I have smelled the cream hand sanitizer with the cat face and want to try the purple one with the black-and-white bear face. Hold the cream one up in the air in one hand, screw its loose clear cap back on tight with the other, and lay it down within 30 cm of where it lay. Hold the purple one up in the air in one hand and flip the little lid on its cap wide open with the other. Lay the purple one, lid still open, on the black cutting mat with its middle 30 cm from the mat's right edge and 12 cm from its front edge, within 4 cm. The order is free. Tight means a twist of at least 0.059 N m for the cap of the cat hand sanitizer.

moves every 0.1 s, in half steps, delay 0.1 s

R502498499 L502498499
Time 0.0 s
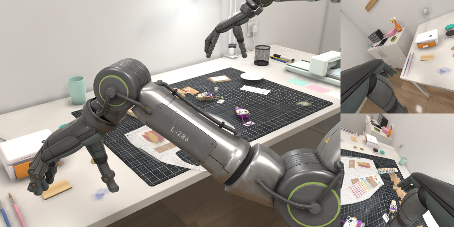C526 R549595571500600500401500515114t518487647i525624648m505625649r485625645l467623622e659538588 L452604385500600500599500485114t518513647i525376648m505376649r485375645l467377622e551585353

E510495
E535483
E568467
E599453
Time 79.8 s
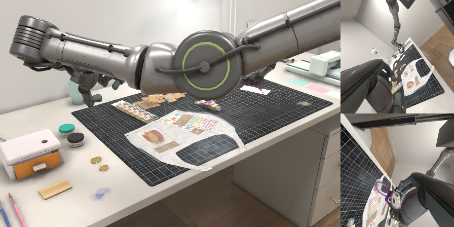C526 R569612552421560489513500401029t518530648i528578649m507576648r488551566l474550560e680547575 L459582441500592538434529431021t520471628i520417630m508448588r488452579l475454571e516542378

R629516520498522474500
R624520514497520472500
R604530508495518474500
R578540506496514478500
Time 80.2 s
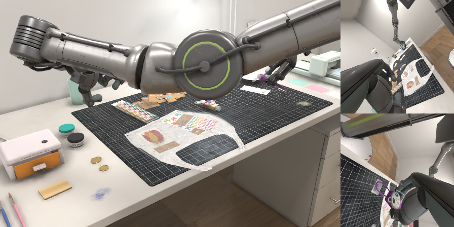C526 R590616556430571497501497400029t518530648i528578649m507576648r488551566l474550560e692531577 L459581441500592538434529431021t520471628i520417630m508448588r488452579l475454571e516542378

R538556504498510484500
R505570504499506488500t500511498i499495500
R478582504t500512497i499495499
R464588505t500513497i499494499
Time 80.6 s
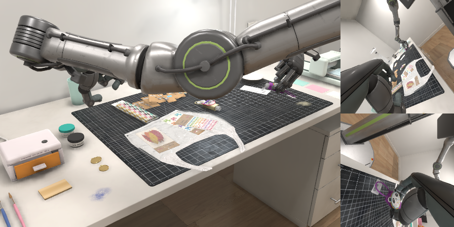C526 R596626557436577500495495400030t518530648i528578649m507576648r488551566l474550560e696534572 L459581441500592538434529431021t520471628i520417630m508448588r488452579l475454571e516542378

R461586505
R467578503
R476562501
R486548501
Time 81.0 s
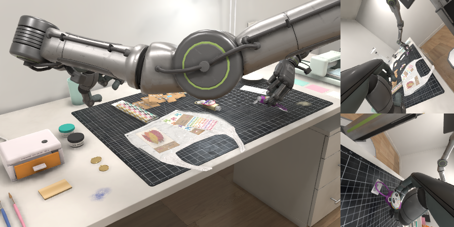C526 R590640558437577500495495400029t518530648i527578649m507576648r488551566l474550560e691553565 L459582441500592538434529431021t520471628i520417630m508448588r488452579l475454571e516542378

R493532500
R499520498t500510498i500495499m500495498
Rt500503500i500498500m500498500
Rt500499500i500501500m500501500
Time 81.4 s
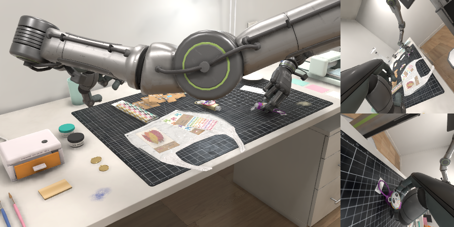C526 R588646558437578500495495400030t518530648i528578649m507576648r488551566l474550560e688560562 L459582441500592538434529431021t520471628i520417630m508448588r488452579l475454571e516542378

hold
Ri500501500
Rt500499500i500501500m500501500
Rt500497500i500503500m500503500
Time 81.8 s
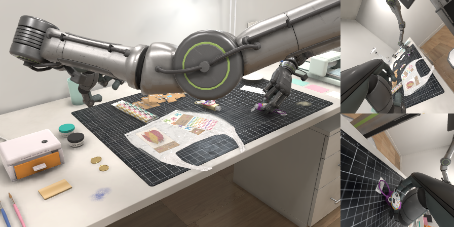C526 R589646558437578500495495400033t518528648i528580649m507578649r488551566l474550560e688561561 L459582441500592538434529431021t520471628i520417630m508448588r488452579l475454571e516542378

Rt500493500i500508500m500509500r500498503l501498502
Rt500491500i500510500m500512500r500498504l500499503
Rt500492500i500510500m500511500r500498508l501498507
Rt500496500r500500506
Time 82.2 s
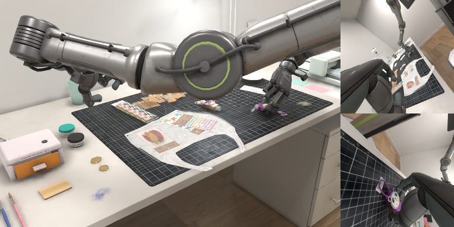C526 R589646558437578500495495400050t518521648i528589650m507588649r488549569l474548562e688561561 L459582441500592538434529431021t520471628i520417630m508448588r488452579l475454571e516542378

Rt500499500r500499504l501499503
Rr500500502l500500502
Rr500500502l500500502
Rr500500502
Rr500500502l501500502
Rr500500502
Rr500500502
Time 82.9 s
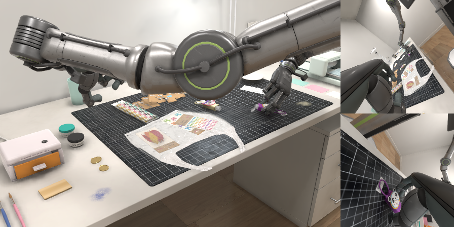C526 R589646558437578500495495400057t517518648i528593650m507592649r488549577l475547570e688561561 L459582441500592538434529431021t520471628i520417630m508448588r488452579l475454571e516542378

Rr500499502l500499501
Rr500499501
hold
hold
hold
L500498497
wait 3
